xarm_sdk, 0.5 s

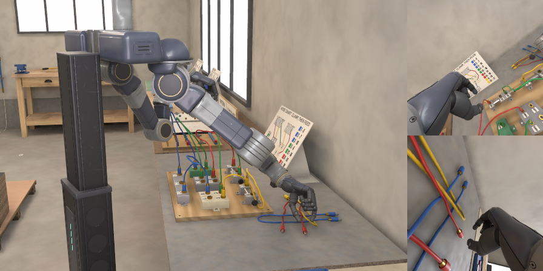R 492 -346 900, -38 -60 -71, 80 -60 8, 14, tips 15 27 124, 16 67 125, 7 43 74, -10 40 66, -21 39 60. L 479 212 1203, 13 -6 -99, -90 42 -14, 14, tips 15 -27 124, 15 -68 126, 7 -44 74, -10 -41 65, -21 -39 59. Base. Camera -505 -1318 1524, 51 82 -25, 85 -53 -1
right.set_servo_cartesian([492.5, -346.3, 899.7, 173.5, 44.6, 48.4])
right.set_gripper_position(120)
right.move_thumb(15.4, 26.8, 124.1)
right.move_index(15.5, 67.4, 125.2)
right.move_middle(6.6, 43.4, 74.0)
right.move_ring(-10.0, 40.2, 65.8)
right.move_little(-21.4, 39.0, 59.9)
left.set_servo_cartesian([479.2, 212.1, 1202.8, -171.8, 0.2, -114.9])
left.set_gripper_position(122)
left.move_thumb(15.2, -27.0, 124.4)
left.move_index(15.0, -67.9, 125.6)
left.move_middle(6.7, -43.7, 74.3)
left.move_ring(-9.8, -40.6, 65.5)
left.move_little(-21.2, -39.1, 59.4)
base.move(0.0, 0.0, 0.0)

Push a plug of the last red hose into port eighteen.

right.set_servo_cartesian([492.3, -345.7, 867.6, 173.6, 44.6, 48.9])
right.move_thumb(15.2, 26.1, 124.0)
right.move_index(15.2, 67.2, 125.1)
right.move_middle(6.5, 42.8, 73.6)
right.move_ring(-10.1, 39.6, 65.1)
right.move_little(-20.9, 39.0, 59.5)
left.set_servo_cartesian([479.2, 212.3, 1202.7, -171.8, 0.2, -114.9])
left.set_gripper_position(126)
left.move_thumb(15.1, -27.1, 124.4)
left.move_index(14.8, -68.1, 125.6)
left.move_ring(-9.8, -40.7, 65.1)
left.move_little(-21.0, -39.4, 59.3)
base.move(0.1, 0.0, 0.0)
